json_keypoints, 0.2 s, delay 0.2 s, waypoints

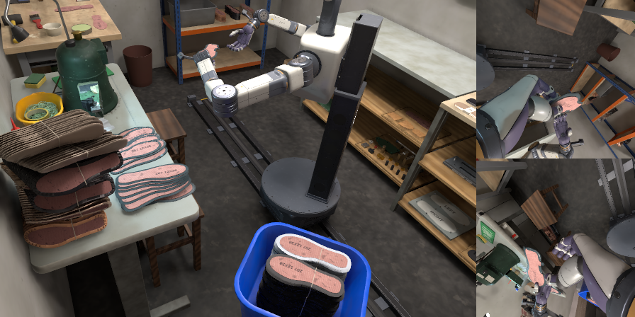R 567 -152 914, 33 94 1, 13 -3 -99, 47, tips 15 16 124, 21 78 125, 4 77 125, -12 78 122, -27 80 110. L 579 94 914, 33 -94 8, -13 4 99, 0, tips 15 -38 124, 21 -53 125, 5 -52 123, -13 -50 121, -28 -50 110. Base. Camera -250 1540 1706, 30 -70 -65, -90 -44 6
{"right": {"points": [527.4, -265.3, 912.6, 562.7, -150.9, 946.9, 571.5, -153.2, 880.9], "thumb": [15.1, 16.1, 124.2], "index": [21.0, 77.8, 125.2], "middle": [4.0, 77.5, 125.3], "ring": [-12.4, 78.3, 121.8], "little": [-27.2, 80.0, 109.5]}, "left": {"points": [538.7, 207.0, 903.9, 577.4, 94.7, 923.5, 580.1, 93.9, 903.7], "thumb": [14.9, -38.0, 124.3], "index": [21.4, -53.3, 125.5], "middle": [4.8, -52.1, 123.4], "ring": [-12.6, -50.2, 120.9], "little": [-27.8, -50.4, 109.5]}, "base": [0.0, 0.0, 0.000]}

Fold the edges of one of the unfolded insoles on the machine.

{"right": {"points": [531.5, -266.6, 912.6, 563.3, -151.2, 946.7, 572.1, -153.2, 881.1], "thumb": [15.3, 16.2, 124.2], "index": [21.0, 77.9, 125.2], "middle": [4.0, 76.6, 125.5], "ring": [-12.5, 77.9, 121.7]}, "left": {"points": [534.8, 207.4, 899.4, 569.5, 94.5, 923.0, 572.2, 93.0, 903.2], "thumb": [14.0, -49.1, 120.3], "index": [20.6, -46.4, 122.9], "middle": [4.1, -49.6, 122.9], "ring": [-12.3, -48.7, 120.3], "little": [-27.8, -50.3, 109.5]}, "base": [-0.5, 0.1, 0.000]}
